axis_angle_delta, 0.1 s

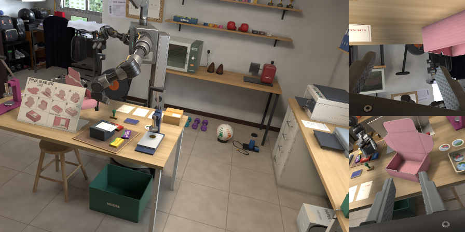R 411 -300 367, 34 87 -35, 89 -42 -19, 34. L 369 376 130, -15 -82 -55, 89 -35 28, 84. Base. Camera 413 2226 914, -28 -86 -42, -96 25 13

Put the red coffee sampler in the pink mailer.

right position: 0.0 0.0 0.0
left position: -0.9 3.3 0.0; rotation: -0.11 -0.63 -0.77 20.8
base: 0.0 0.0 0.0
